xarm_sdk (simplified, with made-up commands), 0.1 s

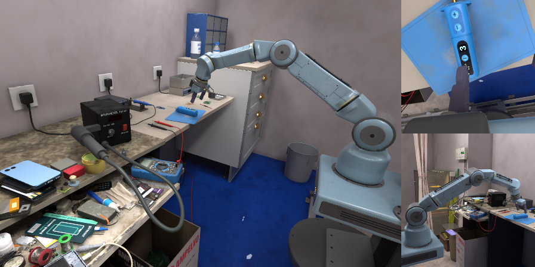R 790 -62 171, 34 -2 -94, -8 -100 -1, 72. Base. Camera 265 918 481, 40 -83 -40, -89 -46 6
arm.set_servo_cartesian([790.1, -62.2, 170.5, -179.6, -20.0, -5.0])
arm.set_gripper_position(848)
base.move(0.0, 0.0, 0.0)

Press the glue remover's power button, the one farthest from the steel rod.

arm.set_servo_cartesian([756.7, -59.6, 196.6, -179.6, -19.9, -5.0])
